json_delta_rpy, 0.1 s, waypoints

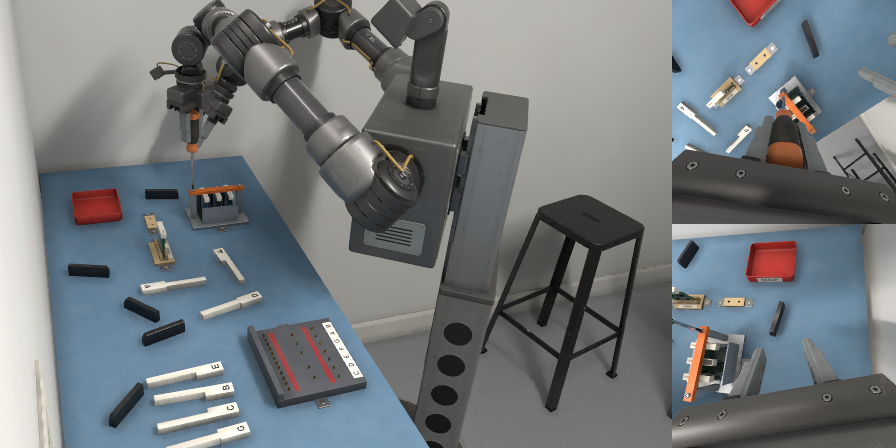R 638 -199 144, 36 46 -81, 78 -62 0, 48. L 566 -40 230, 0 0 -100, -28 -96 0, 29. Base. Camera -78 1337 892, 17 -85 -50, -96 -25 9

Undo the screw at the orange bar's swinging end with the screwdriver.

{"right": {"position": {"x": 1.1, "y": -0.6, "z": -0.8}}, "left": {"position": {"x": 0.7, "y": -0.3, "z": -4.2}, "rotation": {"roll": 0.0, "pitch": 0.0, "yaw": 44.9}, "grip": 0.00}, "base": {"forward": 0.0, "left": 0.0, "turn_left": -0.1}}
